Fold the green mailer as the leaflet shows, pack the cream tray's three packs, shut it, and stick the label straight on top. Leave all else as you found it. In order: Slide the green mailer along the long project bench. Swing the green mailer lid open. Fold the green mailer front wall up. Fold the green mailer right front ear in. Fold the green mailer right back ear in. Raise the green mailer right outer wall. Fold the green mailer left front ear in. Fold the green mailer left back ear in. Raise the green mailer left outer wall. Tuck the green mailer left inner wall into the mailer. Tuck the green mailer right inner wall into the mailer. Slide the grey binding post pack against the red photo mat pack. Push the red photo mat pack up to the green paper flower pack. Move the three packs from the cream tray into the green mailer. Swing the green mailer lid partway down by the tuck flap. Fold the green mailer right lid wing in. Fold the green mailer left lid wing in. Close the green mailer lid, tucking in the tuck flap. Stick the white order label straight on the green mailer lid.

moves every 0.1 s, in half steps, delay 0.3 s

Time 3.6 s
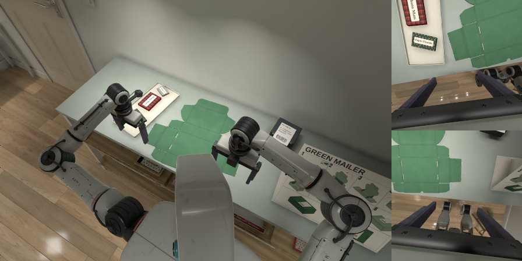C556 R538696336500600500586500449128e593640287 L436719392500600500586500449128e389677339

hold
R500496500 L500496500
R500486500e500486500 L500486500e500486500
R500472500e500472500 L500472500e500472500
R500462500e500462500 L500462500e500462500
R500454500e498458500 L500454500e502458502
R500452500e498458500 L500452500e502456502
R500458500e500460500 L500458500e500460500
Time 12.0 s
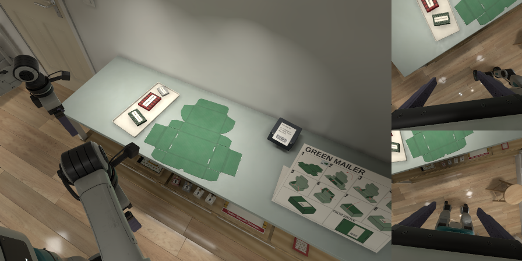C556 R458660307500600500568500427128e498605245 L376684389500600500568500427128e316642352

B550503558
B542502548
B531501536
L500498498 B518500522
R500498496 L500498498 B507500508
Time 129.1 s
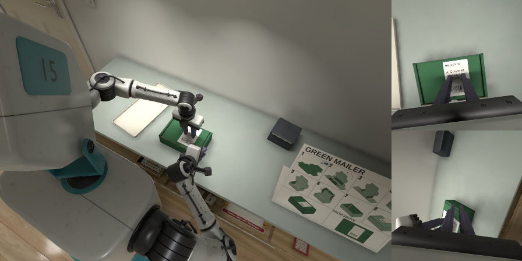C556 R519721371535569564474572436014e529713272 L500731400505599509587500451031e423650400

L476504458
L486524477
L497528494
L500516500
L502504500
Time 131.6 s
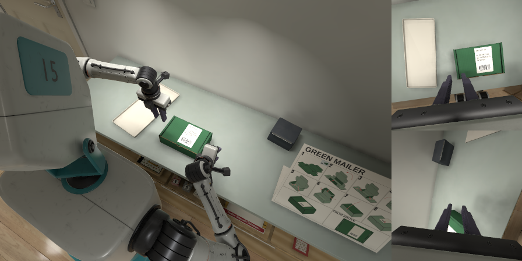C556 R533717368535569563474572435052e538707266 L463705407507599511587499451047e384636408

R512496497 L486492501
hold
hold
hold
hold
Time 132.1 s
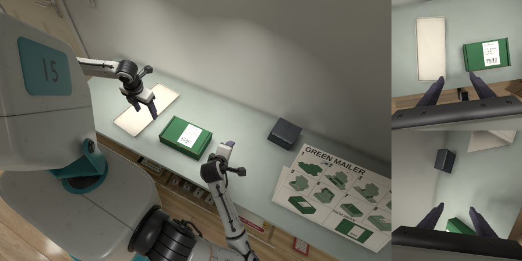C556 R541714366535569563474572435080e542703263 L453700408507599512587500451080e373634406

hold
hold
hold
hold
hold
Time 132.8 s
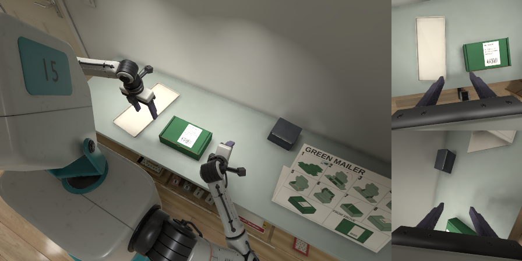C556 R541714366535569563474572435080e542703263 L453700408507599512587500451080e373634407

done
